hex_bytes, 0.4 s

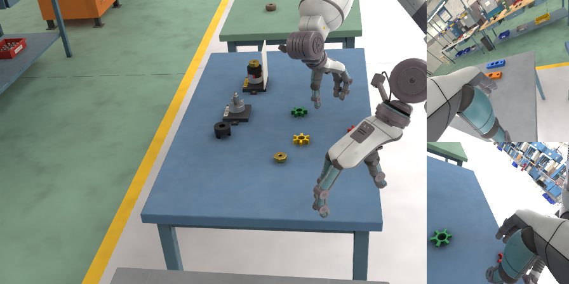R 267 863 1547, -1 100 -1, 82 1 58, 69, tips 21 13 153, 30 102 155, 6 103 154. L 194 707 870, 0 100 0, 92 0 40, 119, tips 22 14 152, 30 -130 154, 6 -130 154. Base. Camera 1845, -6 54 84, 99 11 0

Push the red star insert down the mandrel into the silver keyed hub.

47E9C48F17E97F47DB6B1800800800800800800800800800800800800800800800000800800800800800800800800800800800800
